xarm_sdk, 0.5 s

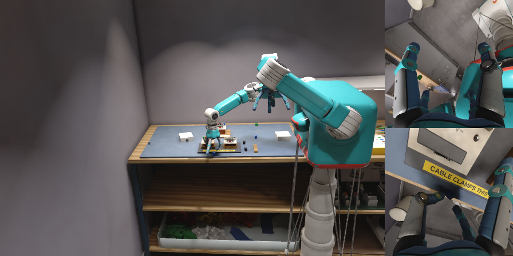R 560 -296 62, 0 1 -100, -94 34 1, 27, tips 0 -20 123, 97 0 108, 0 20 123, -95 0 110. L 272 60 426, 1 50 -87, -1 -87 -50, 126, tips 0 73 123, 73 0 123, 0 -73 123, -73 0 123. Base. Camera 445 1368 864, 13 -92 -37, -99 -11 -7
right.set_servo_cartesian([559.6, -295.8, 61.5, 179.7, 0.3, -109.8])
right.set_gripper_position(180)
right.move_thumb(0.0, -20.3, 123.2)
right.move_index(96.8, 0.0, 108.0)
right.move_middle(0.0, 19.8, 122.9)
right.move_ring(-94.9, 0.0, 109.8)
left.set_servo_cartesian([271.7, 59.8, 425.5, -150.3, -0.2, -0.6])
left.set_gripper_position(850)
left.move_thumb(0.0, 72.7, 123.1)
left.move_index(72.8, 0.0, 123.1)
left.move_middle(0.0, -72.8, 123.1)
left.move_ring(-72.8, 0.0, 123.1)
base.move(0.0, 0.0, 0.0)

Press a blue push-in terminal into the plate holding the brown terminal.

right.set_servo_cartesian([559.3, -296.1, 36.5, 179.5, 0.2, -110.1])
right.set_gripper_position(114)
right.move_thumb(0.0, -15.4, 123.2)
right.move_index(96.8, 0.0, 108.4)
right.move_middle(0.0, 14.7, 123.0)
right.move_ring(-96.7, 0.0, 108.1)
left.set_servo_cartesian([271.9, 59.9, 425.5, -150.3, -0.1, -0.6])
base.move(-0.1, 0.0, 0.0)
